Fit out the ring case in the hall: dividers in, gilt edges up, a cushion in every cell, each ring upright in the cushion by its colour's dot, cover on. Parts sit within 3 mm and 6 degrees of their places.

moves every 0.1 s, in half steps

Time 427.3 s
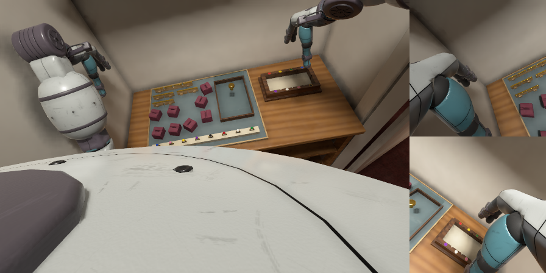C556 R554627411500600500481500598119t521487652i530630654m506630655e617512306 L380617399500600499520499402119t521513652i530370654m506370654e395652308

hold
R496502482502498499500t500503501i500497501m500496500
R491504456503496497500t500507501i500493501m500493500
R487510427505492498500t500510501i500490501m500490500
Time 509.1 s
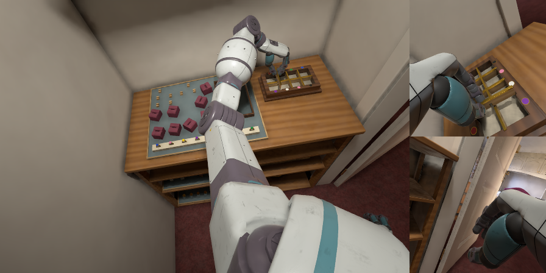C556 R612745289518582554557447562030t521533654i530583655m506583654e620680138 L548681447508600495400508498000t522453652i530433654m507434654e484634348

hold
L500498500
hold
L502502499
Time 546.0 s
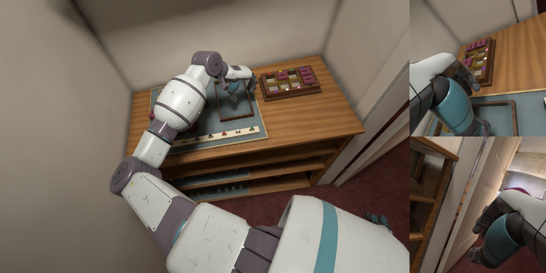C556 R612745289517582554557447562030t521533654i530583655m506583654e620680138 L502672410503600502415504447064t521484653i529400654m506400654e420637306

L391502467498482501500
L393502467498482501500
L393502467499482503500
L393506467499484503500
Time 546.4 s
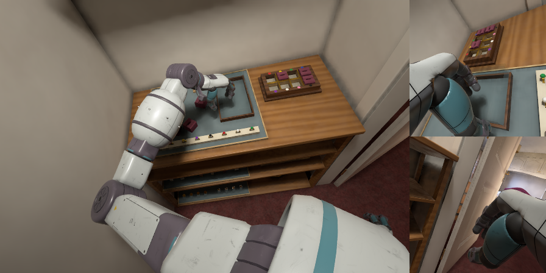C556 R612745289517582554557447562030t521533654i530583655m506583654e621680138 L479672403503600502423504436064t521484653i529400654m506400654e410638290

L393506467498484501500
L394512468498484501500
L396518468499484503500
L398528469499482503500
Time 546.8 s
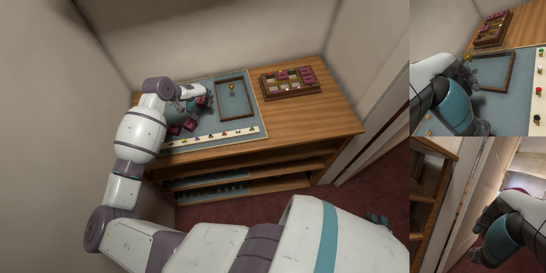C556 R612745289518582554557447562030t521533654i530583655m506583654e620680138 L457675396503600503431504428064t521484653i529400654m506400654e407641274

L406536470498480501500
L429538477498482501500
L454532485499486503500
L478520495
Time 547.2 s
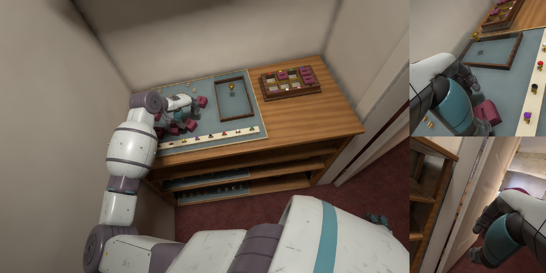C556 R612745289518582554557447562030t521533654i530583655m506583654e620680138 L444681392502600502440503420064t521484653i529400654m506400654e407645263

L493510499
hold
hold
L500516500500498500500t500499500i500502500m500501500
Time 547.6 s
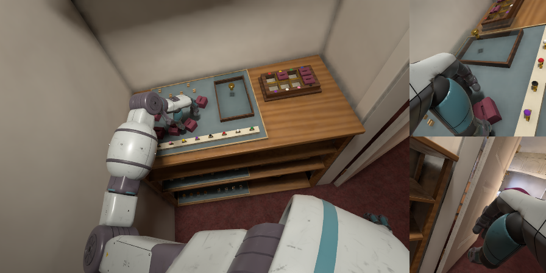C556 R612745289518582554557447562030t521533654i530583655m506583654e620680138 L443682392502600502440503420064t521484653i529400654m506400654e407645263

L500532500t500495500i500505500m500505500
L500538500
L501530502502500499500t500496500i500505500m500505500
L500518500t500496500i500504500m500505500
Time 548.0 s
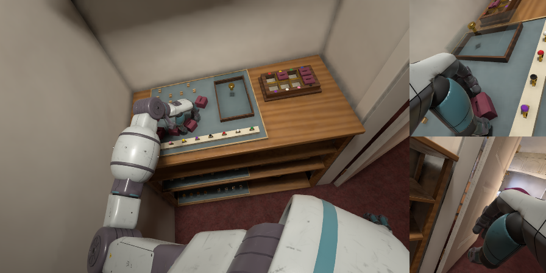C556 R612745289518582554557447562030t521533654i530583655m506583654e620680138 L443689392502600503441503419053t521479653i529406654m506406654e408648262

Li500504500m500505500
Lt500496500i500504500m500505500
Lt500496500i500504500m500505500
Lt500496500i501504500m500505500
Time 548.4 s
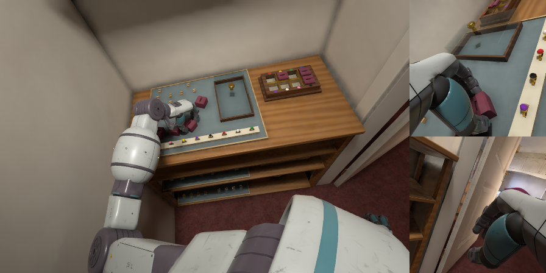C556 R612745289518582554557447562030t521533654i530583655m506583654e620680138 L443689392502600503441504419044t521475653i529411654m506411654e409648261

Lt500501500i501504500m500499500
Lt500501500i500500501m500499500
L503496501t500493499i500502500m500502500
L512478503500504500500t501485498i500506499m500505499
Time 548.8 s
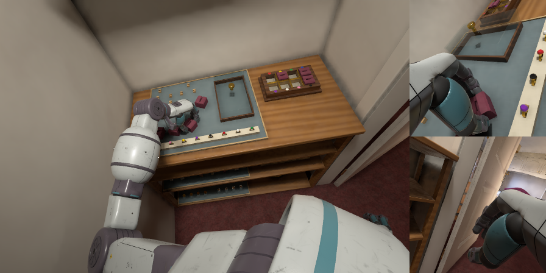C556 R612745289518582554557447562030t521533654i530583655m506583654e620680138 L444689392502600503441503419042t521474653i530412655m506411655e409648261

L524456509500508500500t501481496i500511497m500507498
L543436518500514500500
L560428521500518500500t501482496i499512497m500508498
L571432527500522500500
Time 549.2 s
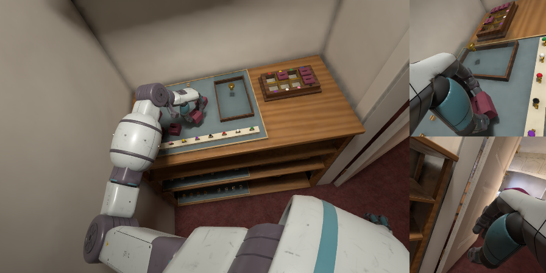C556 R612745289518582554557447562030t521533654i530583655m506583654e620680138 L454675396502600503432504426040t521473653i530412654m506412654e407643269

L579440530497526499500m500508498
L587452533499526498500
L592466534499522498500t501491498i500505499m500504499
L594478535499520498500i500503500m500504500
